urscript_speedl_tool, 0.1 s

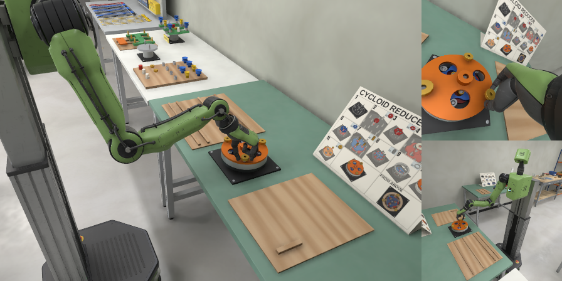R 131 651 857, 1 100 -1, 100 -1 0, 17, tips 15 26 124, 15 70 126, 7 45 63, -10 43 56. Base. Camera 1570, 1 56 83, 100 -2 0

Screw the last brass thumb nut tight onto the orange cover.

speedl(in_tool([0.000, 0.000, 0.000, 0.00, 0.00, 0.00]), a=5)
rq_move(207)
set_thumb([0.000, 0.000, 0.000])
set_index([0.000, 0.000, 0.000])
set_middle([0.000, 0.000, 0.040])
set_ring([0.000, 0.000, 0.030])
set_base([0.000, 0.000, 0.00])
